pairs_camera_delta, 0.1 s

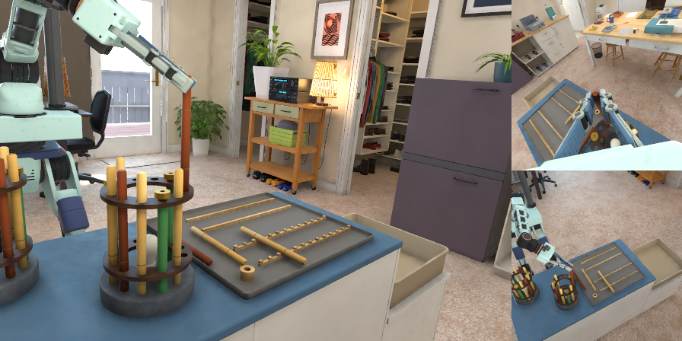R -128 -157 638, 78 62 13, -3 24 -97, 15. Base. Camera 1131, 7 -96 -25

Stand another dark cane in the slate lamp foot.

position x=-3 y=+35 z=+9 rotation rx=+0.1 ry=+0.1 rz=+0.0 grip=-15 | base forward=+0 left=+0 turn_left=+0.0
